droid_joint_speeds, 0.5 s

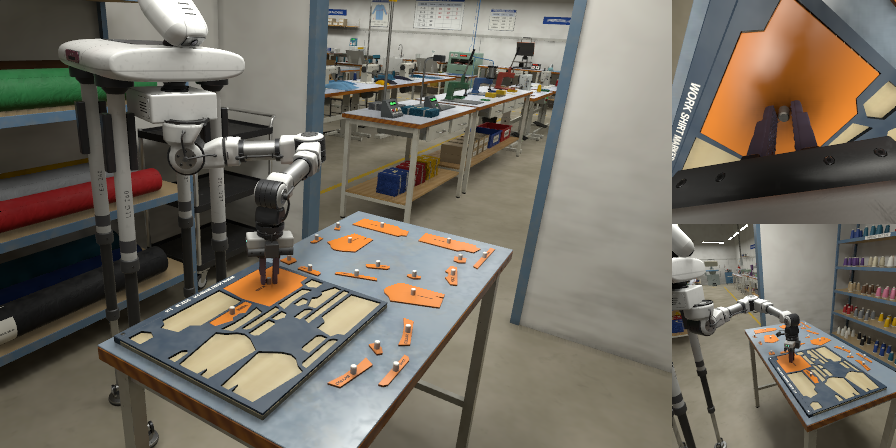R joints -59 96 94 117 86 84 -33, 677 3 30, -1 -1 -100, 42 91 -1, 18. Torso joints 597. Base. Camera 1651 -632 622, -71 61 -35, 64 77 6

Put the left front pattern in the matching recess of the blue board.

[-0.01, 0.04, -0.06, 0.00, -0.05, 0.03, 0.00, 0.69, 0.000, 0.000, 0.000, 0.000]
